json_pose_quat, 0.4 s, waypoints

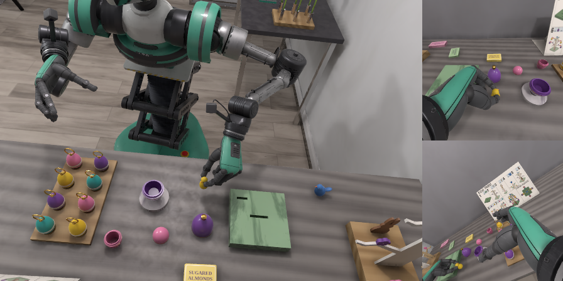R 537 -32 249, 36 87 -33, 93 -37 2, 96, tips 15 -12 123, 21 106 124, 4 106 125, -13 107 122, -28 104 102. L 572 326 83, 26 -49 -83, -88 -48 0, 6, tips 15 -32 124, 16 -60 126, 6 -44 68, -10 -40 60, -21 -40 54. Camera 979 367 750, -63 -7 -77, -21 97 9
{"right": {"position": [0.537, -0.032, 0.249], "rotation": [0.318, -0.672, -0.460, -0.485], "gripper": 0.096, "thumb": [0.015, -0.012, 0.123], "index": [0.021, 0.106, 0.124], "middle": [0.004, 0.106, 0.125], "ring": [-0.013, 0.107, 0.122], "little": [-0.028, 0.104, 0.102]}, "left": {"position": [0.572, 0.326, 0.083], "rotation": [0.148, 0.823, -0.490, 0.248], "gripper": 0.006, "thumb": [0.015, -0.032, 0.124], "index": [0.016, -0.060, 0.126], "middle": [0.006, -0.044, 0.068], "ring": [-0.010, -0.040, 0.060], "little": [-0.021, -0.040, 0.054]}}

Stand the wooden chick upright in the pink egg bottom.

{"right": {"position": [0.537, -0.031, 0.250], "rotation": [0.318, -0.672, -0.461, -0.485]}, "left": {"position": [0.597, 0.308, 0.092], "rotation": [0.150, 0.825, -0.482, 0.254], "gripper": 0.000, "thumb": [0.016, -0.039, 0.122], "index": [0.017, -0.052, 0.124], "middle": [0.006, -0.044, 0.064], "ring": [-0.010, -0.040, 0.058], "little": [-0.021, -0.041, 0.053]}}
